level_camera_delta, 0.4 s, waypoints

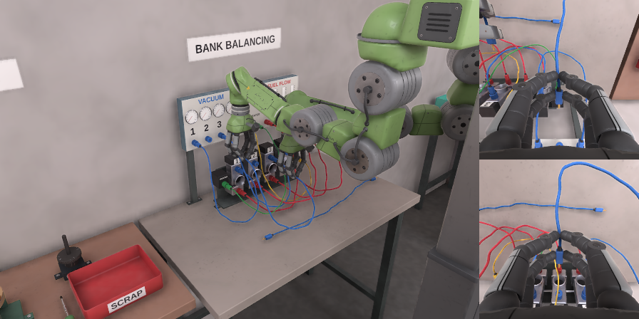R 169 610 1147, 0 100 1, -79 1 -62, 0, tips 18 -6 147, 18 9 148, -18 12 146, -18 -11 146. L -8 530 1136, -1 100 0, -82 -1 -58, 0, tips 18 6 148, 18 -9 148, -18 -11 146, -18 11 146. Base. Camera 1590, -1 43 90, 100 3 0

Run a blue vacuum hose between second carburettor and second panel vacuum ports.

R495504507499500499500t500530481i500459471m500461475r500537476 L495505507499500499500t500470480i500542470m500537476r500463476 B569500500
